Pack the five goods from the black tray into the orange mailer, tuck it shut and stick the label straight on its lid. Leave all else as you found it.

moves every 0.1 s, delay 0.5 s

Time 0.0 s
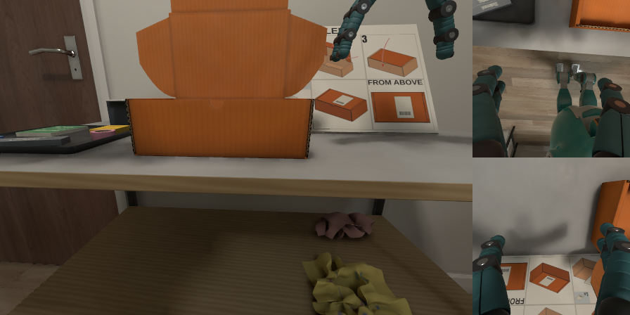C517 R559483333500600500400500505126t500425646i512574647m488574647e613438284 L452473303500600500600500495126t500575645i512426647m488426647e384430275 E503516

hold
R500498500 L500498500
R500492500e500500502 L500492500e500502506
R500484500e500496503 L500485499e500501509
R500479500501500500500e499491502 L500480499e501495508
R500474499e498488501 L500475499501500500500e503492508
R500474500e497485501 L500475500e503490507
R500476500e497483500 L500477500e503487505
R499479500e498482499 L500478500e502485503
R500478500e498481499 L500478500e503484502
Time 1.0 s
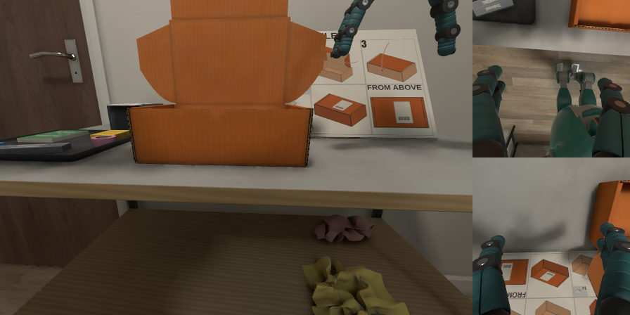C517 R559482333500600500400500505126t500425646i512574647m488574647e613441284 L452472302500600501600500495126t500575645i512426647m488426647e384434276 E503516

R500478500e498481498 L500478500e502484501
R500480500501500500500e498482498 L500480500e502485501
R500480500e498482497 L500480499e502485501
R500480499e497481497 L500481500e502485500
R500483500e497483497 L500484500e502487500
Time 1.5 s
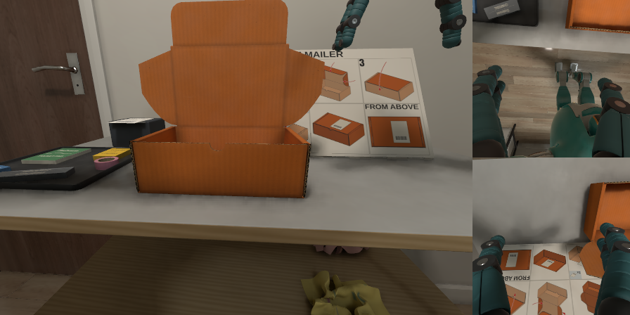C517 R559480331500600501400500505126t500425646i512574647m488574647e611444283 L452470301500600502600500495126t500575645i512426647m488426647e386440278 E503516

R500485500e497484498 L500484500e503489501
R500487501499500500500e496486498 L500486501e503490501
R500495501e497489497 L500494501499500501500e502494501
R499501501499500500500e498496499 L500500502e502501502
R500504501 L500503501499500500500
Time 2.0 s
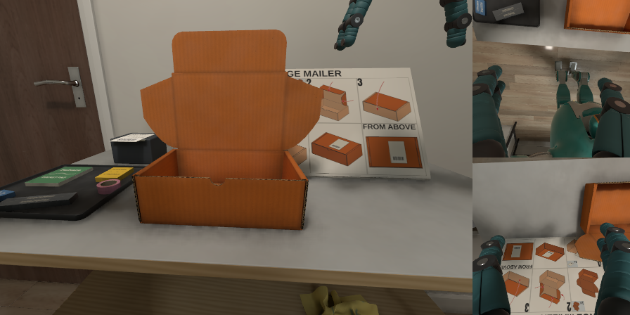C517 R559480329500600501400500505126t500425646i512574647m488574647e610445280 L452471299500600501600500495126t500575645i512426647m488426647e387443277 E503516

hold
hold
hold
B500501500
B501506499
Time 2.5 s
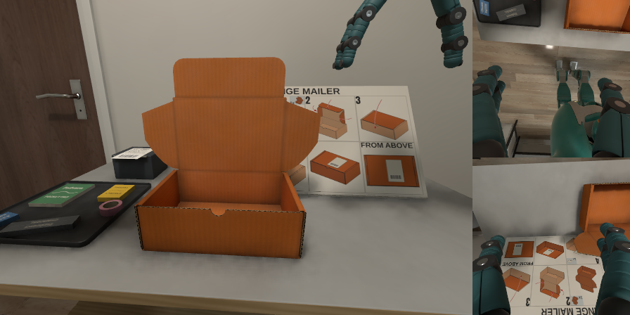C517 R559488329500600499400500505126t500425646i512574647m488574647e608449278 L452477298500600500600500495126t500575645i512426647m488426647e388449276 E503516

B501514498
B502522497
B503527496
B503529496
B503527496
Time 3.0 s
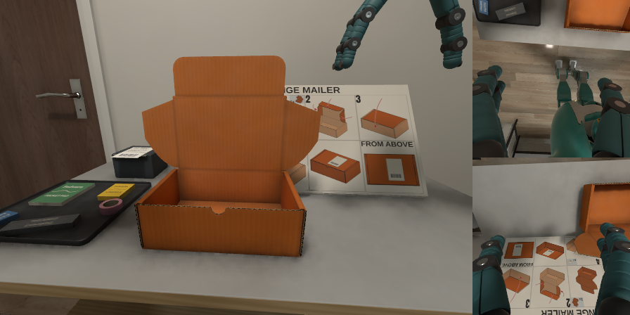C517 R559487329500600500400500505126t500425646i512574647m488574647e608450278 L452477298500600500600500495126t500575645i512426647m488426647e388450277 E503516

L501499500 B502522497
B501515498
hold
hold
hold
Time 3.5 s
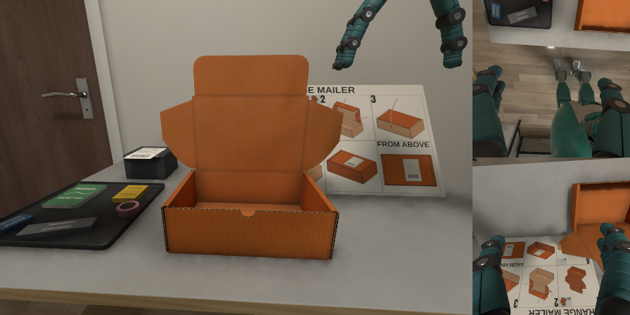C517 R559487329500600500400500505126t500425646i512574647m488574647e608450278 L452477298500600500600500495126t500575645i512426647m488426647e388450277 E503516

hold
hold
hold
hold
hold
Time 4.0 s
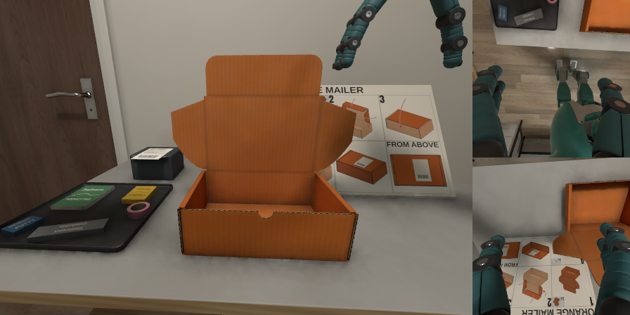C517 R559487329500600500400500505126t500425646i512574647m488574647e608450278 L452476298500600500600500495126t500575645i512426647m488426647e388450277 E503516

E504502
E517506
E529510
E528510
hold
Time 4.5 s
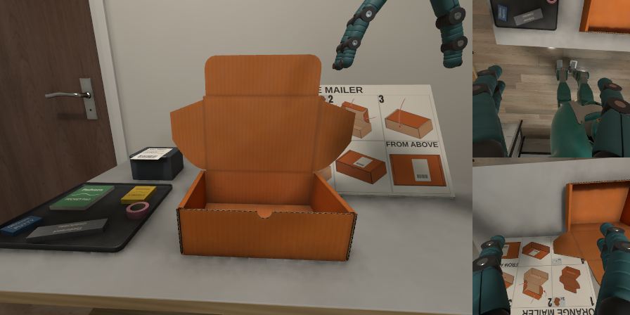C517 R559487329500600500400500505126t500425646i512574647m488574647e608450278 L452476298500600500600500495126t500575645i512426647m488426647e388450277 E503516

R500500500
hold
hold
hold
hold
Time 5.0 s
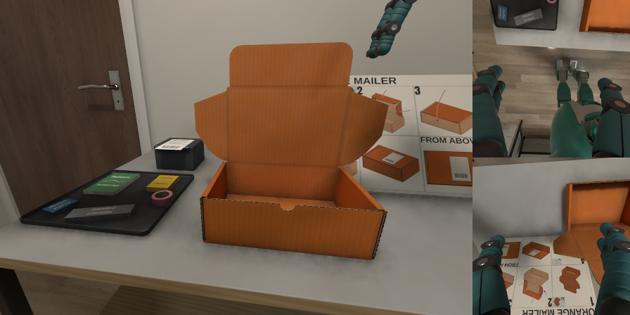C518 R568486323500600500401500514126t500425646i512574647m488574647e612449268 L459476303500600500599500486126t500575645i512426647m488426647e393449287 E508518

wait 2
R499500500500499501500
R497501500500497502500
R494502500500496504500
R492503499500494506500
R490503499500492507500e502500498
R488503499500491508500e502500498
R486502499500490510500e503501497
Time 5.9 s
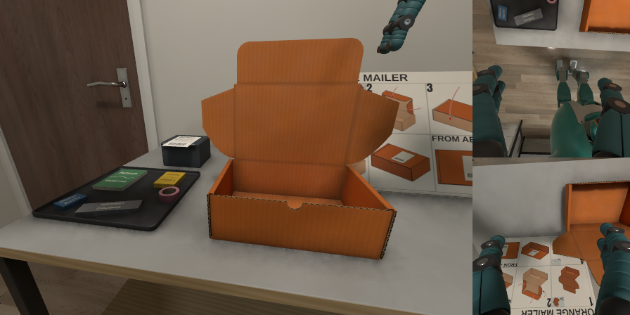C519 R571486321500600500401500516126t500425646i512574647m488574647e614449265 L461475304500600500599500483126t500575645i512426647m488426647e395449290 E510519

R485503499500488512500e503503498
R483502500502487513500e504504497
R481501499503487515500e504506498
R479498499504486516500e504504497 L500500500
R478496500505486518500e505503495
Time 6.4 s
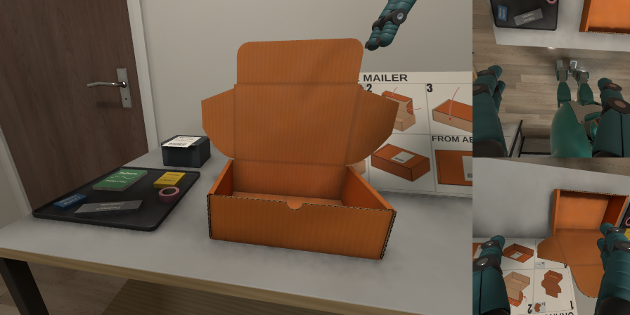C519 R566487321489599499401489504126t500425646i512574647m488574647e614450264 L461475304500600500599500483126t500575645i512426647m488426647e395449290 E510519

R477495501507486519500e505505496
R478492502509487520500e506506495
R478489503510488521500e506507495
R479485505512490522500e506505494
R481483507514491523500e507506493
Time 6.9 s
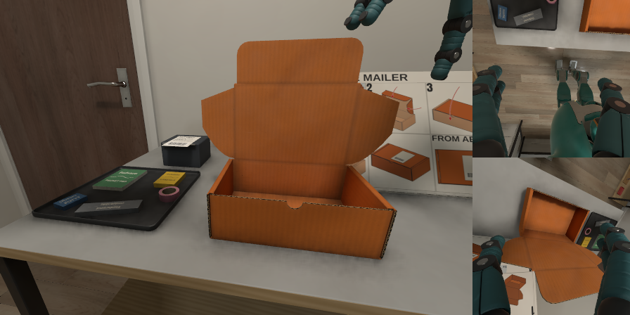C519 R555488321464593497409464479126t500425646i512574647m488574647e616452263 L461475304500600500599500483126t500575645i512426647m488426647e395449290 E510519

R484480510516493523500e507506493
R488479513517497523500e507507493
R492475517519500522500e507506492
R497474520520503521500e506507494
R504476524520507519500e507508493
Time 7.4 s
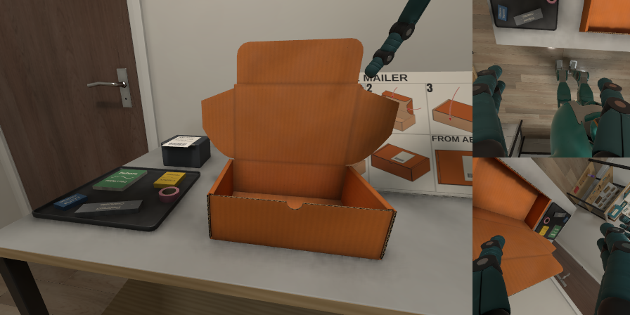C519 R541481322429570500440439448126t500425646i512574647m488574647e619455260 L461475304500600500599500483126t500575645i512426647m488426647e395449290 E510519

R510476528521511517500e507507492
R516479530521514515500e507506491
R523482532520518512500e507506491
R528487534516522511500e507509491
R528491532510524511500e506511492
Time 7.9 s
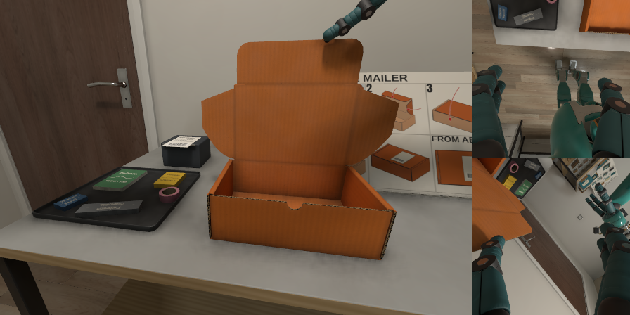C519 R535467332407533517466443425126t500425646i512574647m488574647e623458257 L461476304500600500599500483126t500575645i512426647m488426647e395449290 E510519

R526500527503524511500e506513492
R522510523497523510500e505514494
R517518520492522507500e502515498
R510525518488519503500e498515502
R503532513485516500500e497514505
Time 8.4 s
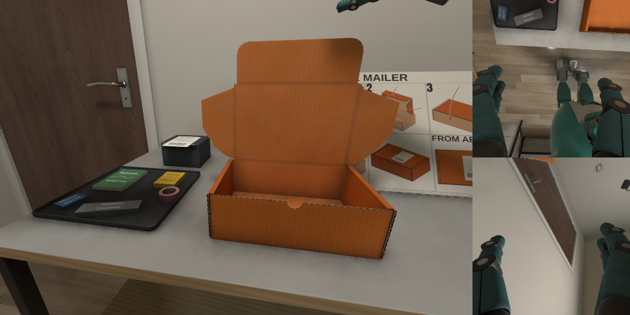C519 R547456351415498553452461421126t500425646i512574647m488574647e626461253 L461475304500600500599500483126t500575645i512426647m488426647e395449290 E510519

R496543506481511496500e496516506
R492547497479507493500e496514506
R494550490479503488500e497510504
R507542489483500481500e499503501
R520527491489498477500e502494497
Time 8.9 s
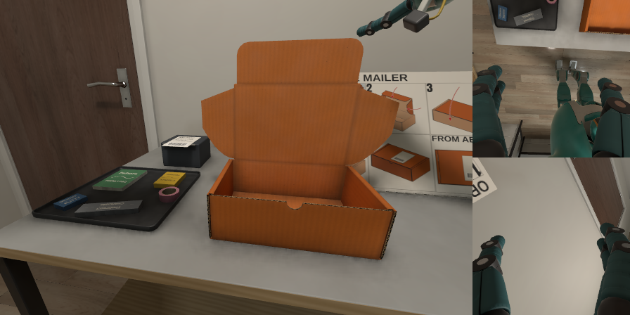C519 R557463362441495581432448448126t500425646i512574647m488574647e628468251 L461475304500600500599500483126t500575645i512426647m488426647e395449290 E510519

R528520493492496476500e503490496
R532524492492494475500e504491495
R533529491492492475500i500488506e504493494
R527510489495489478500i500495503e503490495
R522504483494487480500i500499501
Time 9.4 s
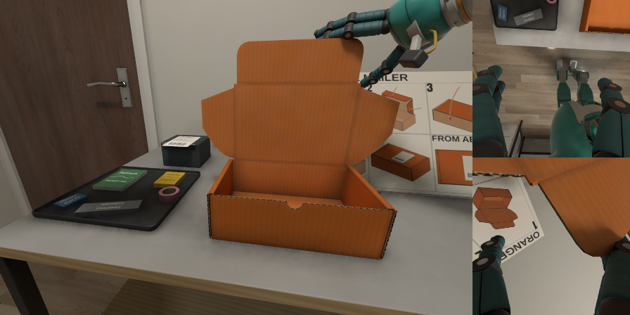C519 R557488360455537581416453475126t500425646i512577645m488574647e626474253 L461475304500600500599500483126t500575645i512426647m488426647e395449290 E510519

R518506480493485483500
R517503480493484486500
R515502479493483488500i500500499
R513500478493482489500
R510498478494482491500
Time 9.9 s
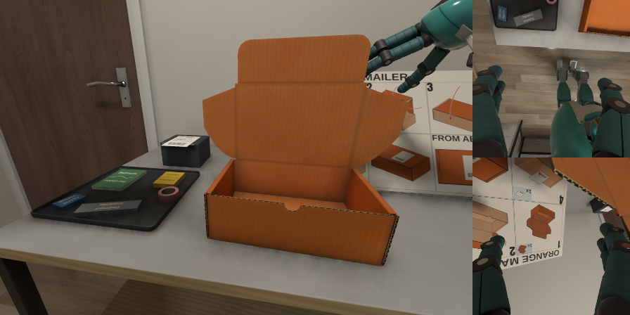C519 R573497353466566568407487466126t500425645i512574647m488574647e628468250 L461475304500600500599500483126t500575645i512426647m488426647e395449290 E510519

R508496478495482493500e502491495
R507495478495482495500e502489494
R505495479496482496500i500501500
R504494480497482497500
R504493481497483498500
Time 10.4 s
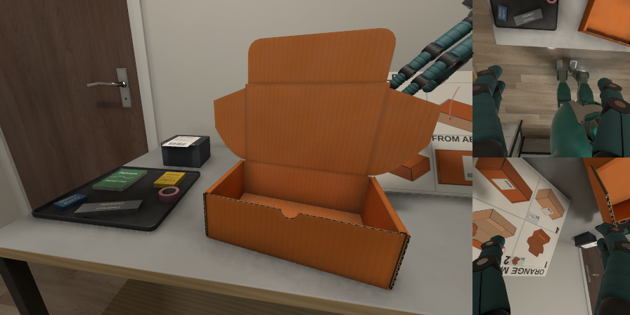C519 R581499341466581547421502439126t500425646i512573647m488574647e630464247 L461475304500600500599500483126t500575645i512426647m488426647e395449290 E510519

R503492482497484499500e501495496
R502493483498485500500e501493496
R502493485499487501500e501496497
R502493486499488501500e501497497
R502493488499489501500e500496499
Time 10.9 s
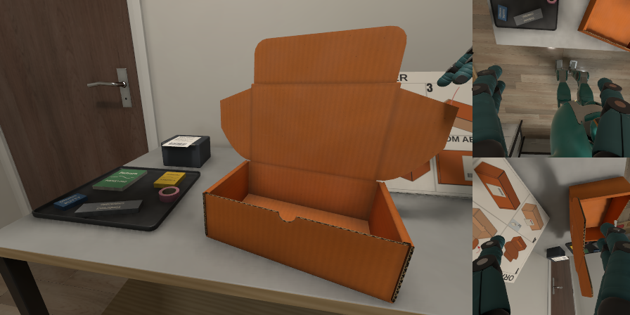C519 R584496329460587528446503416126t500425646i512574646m488574647e631460244 L461475304500600500599500483126t500575645i512426647m488426647e395449290 E510519

R501494490499490501500e500498499
R501495491500492501500e501498497
R501496493500494501500
R500497494500495501500
R500497497500497501500
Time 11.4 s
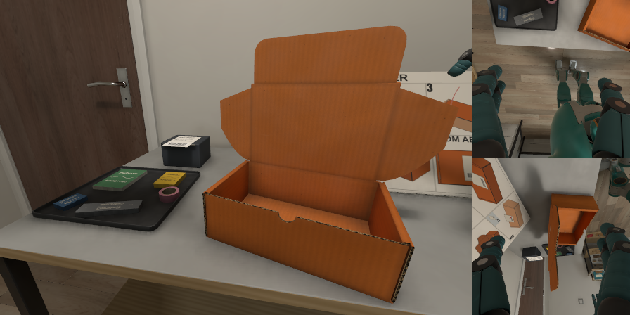C519 R585492320454588515470501405126t500425646i512574647m488574647e632458242 L461475304500600500599500483126t500575645i512426647m488426647e395449290 E510519

hold
R500500500500499500500
hold
hold
L496507508t500493500i500507500m500507500e494498495
